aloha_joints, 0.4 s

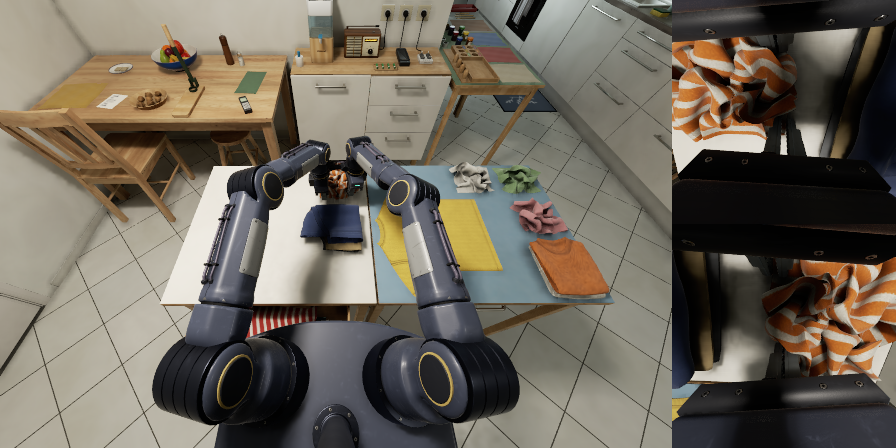R joints -6 88 14 25 -33 70 -82, 690 -59 834, 4 7 -100, 98 18 5, 1. L joints -9 82 6 37 -25 63 -68, 671 44 835, 5 -7 -100, -100 -2 -5, 7. Torso joints 570. Base. Head 0 56. Camera 44 0 1572, 56 0 -83, 0 -100 0
[-0.156, 1.438, 0.099, 0.644, -0.441, 1.094, -1.181, 0.07, -0.103, 1.534, 0.253, 0.430, -0.570, 1.225, -1.436, 0.01, 0.570, 0.000, 0.000, 0.000, -0.001, 0.979]

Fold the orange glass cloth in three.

[-0.155, 1.450, 0.100, 0.625, -0.440, 1.102, -1.186, 0.07, -0.104, 1.554, 0.255, 0.397, -0.567, 1.236, -1.447, 0.00, 0.569, 0.000, 0.000, 0.000, -0.002, 0.979]
